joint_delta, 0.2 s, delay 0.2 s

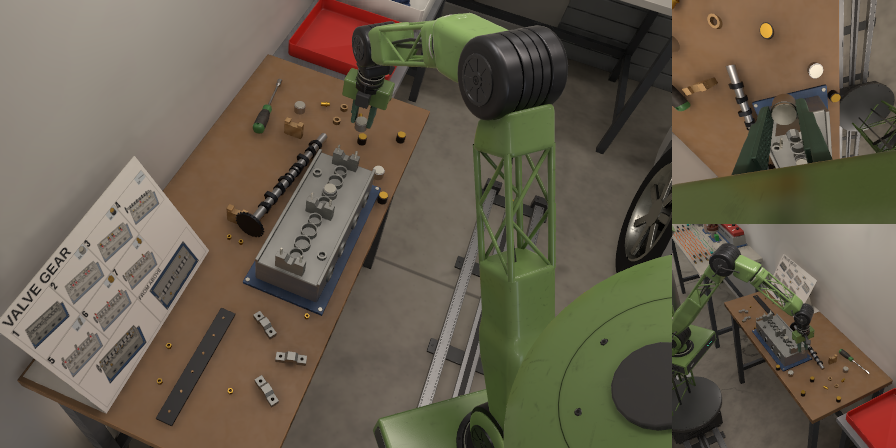R joints -5 31 97 0 52 44, 842 73 164, 1 0 -100, -62 -78 0, 30. Torso joints 548. Base. Camera -128 548 1205, 53 -25 -81, -29 -95 11

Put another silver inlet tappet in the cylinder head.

R445449579502476554489 B500500500
